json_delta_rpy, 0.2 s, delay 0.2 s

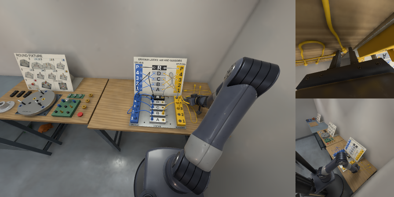R 554 -126 19, 66 33 -68, -46 89 0, 27. Base. Camera 17 157 663, 63 4 -78, 6 -100 0

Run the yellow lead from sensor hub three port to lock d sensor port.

{"arm": {"grip": 0.00}}
